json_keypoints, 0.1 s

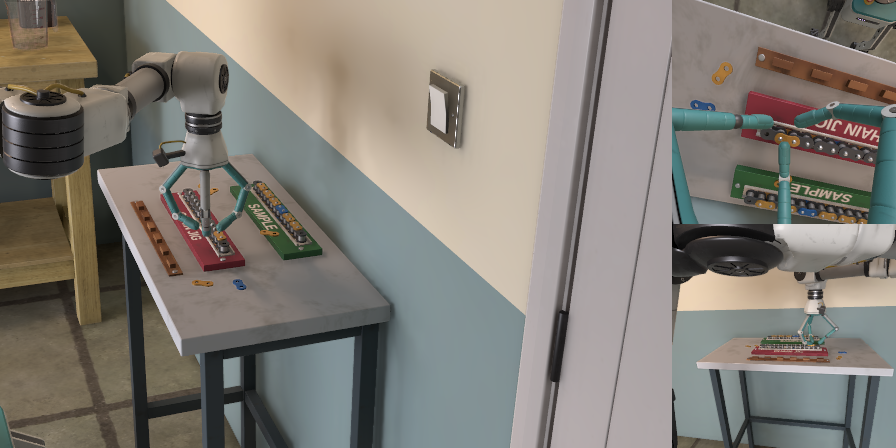R 478 -328 28, 0 0 -100, 30 95 0, 32, tips 0 -20 167, 18 10 167, -23 14 173. Base. Camera 13 -1834 756, 39 83 -40, 91 -41 3
{"arm": {"points": [478.3, -328.2, 148.1, 470.6, -353.0, 28.1, 486.3, -303.4, 28.1], "thumb": [0.0, -20.3, 167.1], "index": [17.7, 9.8, 167.2], "middle": [-22.9, 13.7, 173.2]}, "base": [0.0, 0.0, 0.000]}

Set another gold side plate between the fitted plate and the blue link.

{"arm": {"points": [473.1, -341.2, 152.0, 470.7, -365.2, 32.0, 475.7, -316.6, 32.1], "thumb": [0.0, -20.8, 167.1], "index": [17.4, 9.7, 167.1], "middle": [-18.6, 10.7, 168.2]}, "base": [0.0, 0.1, 0.000]}
